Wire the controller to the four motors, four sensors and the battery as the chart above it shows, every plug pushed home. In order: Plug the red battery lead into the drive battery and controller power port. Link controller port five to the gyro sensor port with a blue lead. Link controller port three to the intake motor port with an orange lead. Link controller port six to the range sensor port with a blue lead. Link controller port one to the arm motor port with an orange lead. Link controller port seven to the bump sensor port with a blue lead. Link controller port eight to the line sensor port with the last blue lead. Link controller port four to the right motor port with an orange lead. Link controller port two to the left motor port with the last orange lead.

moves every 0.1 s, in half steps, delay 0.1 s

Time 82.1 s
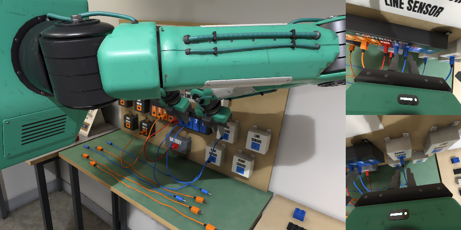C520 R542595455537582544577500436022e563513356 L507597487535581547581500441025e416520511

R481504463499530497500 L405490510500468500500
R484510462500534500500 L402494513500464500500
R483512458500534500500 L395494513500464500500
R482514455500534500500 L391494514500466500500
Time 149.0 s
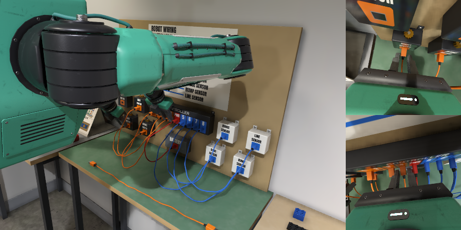C520 R497604506535583544579500439022e536524416 L441630545535583544578499438022e344533521

R488468479505500498504 L477478468
R494460453503504499500 L472474454503496499500
R508466426503508499500 L475478444502492501500
R524478415503518499500 L481486446502482501500
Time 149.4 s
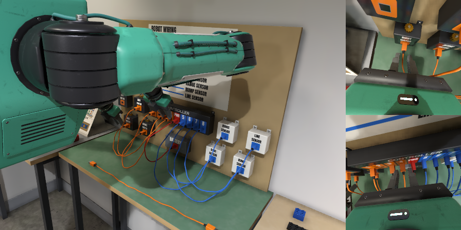C520 R495598500536581545578500437026e540520412 L436626538535582545579499439022e337532520

R533488414500528500500 L485492454502472501500
R538494414497534501500 L486496457500464500500
R540494408498536499500 L487498455500464500503
R542494400500536500500 L487498448500464500500
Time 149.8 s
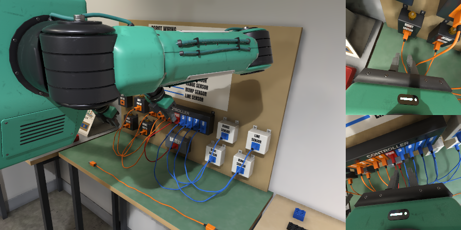C520 R502595482544581538564501423026e546519404 L433625529525582552590500457022e340536520

R544496395500534500500 L486498446500466500500e536518507
R545500393500534500500 L486500446502466501500
R544506395498536499500 L486502446502464501500
R541516398498536499500 L486504444500464500500
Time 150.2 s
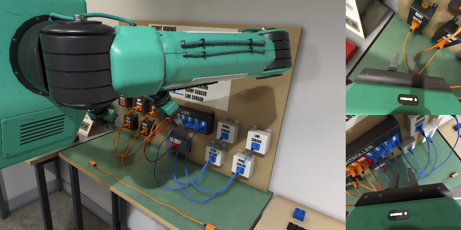C520 R510595461552581527544501410026e553520392 L429625518511581557598500481025e347541521

R540524402498536499500 L488504445500464500500
R536530407500536500500 L487504447500464500500
R531534413500536500500 L487506447500464500500
R526542416498536499500 L487506447500462500500
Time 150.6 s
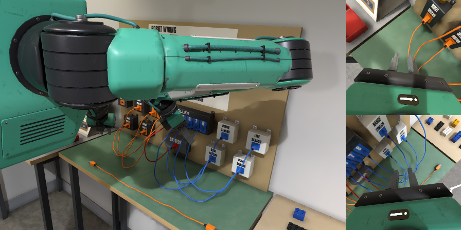C520 R518600441557581512519501402026e558525381 L426626507496582558600500508025e355549520

R524546422498536499500 L487508447500462500500e548528496
R523552425500536500500 L489510447500464500500e554516498
R522556427500536500500 L489510447500464500500e554512498
R519558428500534500500 L489510447500464500500e552510497
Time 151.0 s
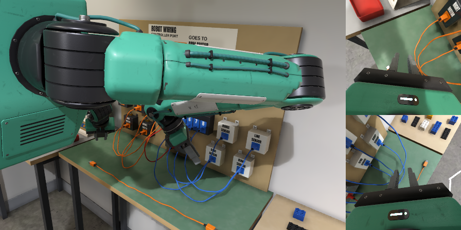C520 R523611425558581497493501400026e560533372 L424628496480582554594500534025e366553519

R519558430500534500500 L489510449500464500500e548510496
R517554436500536500500 L491512454500462500500e544510495
R514552443500536500500 L492514459500462500500e540506495
R514552450500532500500 L491516461500466500500e537502496
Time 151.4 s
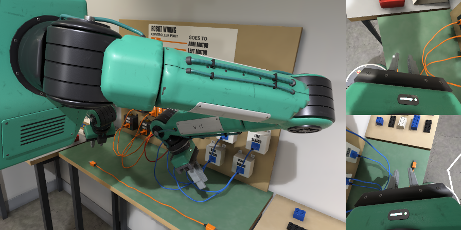C520 R527623411555581482468501405026e560541364 L422631486466581547581500558025e375555518

R515554452500530500500 L491520465500470500500e533500497
R514558460500526500500 L494532475498472499500e529502496
R513562475500524500500 L498544489499474497500e517510493
R510554491500520500500 L496546499500480500500
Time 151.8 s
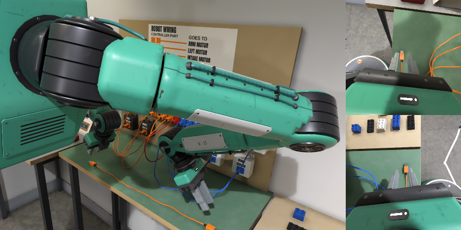C520 R530635402550581471449501414026e560547359 L420636480457581538567500574025e381556517

R506538500500514500500 L496538505500486500500
R502520501500508500500 L499522504500492500500
R500506500 L498506499501496498500
L499498497
